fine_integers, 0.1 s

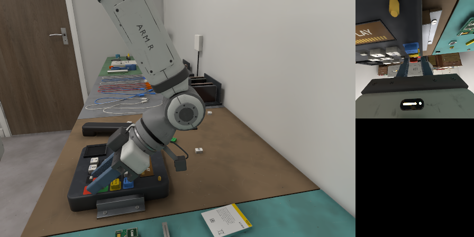R 379 -118 52, -73 23 -65, -30 -95 0, 32. Base. Camera 370 -506 339, 39 83 -40, 90 -43 0
37898,-11755,5241,-27066,4224,12531,3201,0,0,0

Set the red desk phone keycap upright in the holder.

37908,-11747,5221,-27072,4225,12520,1601,12,0,0
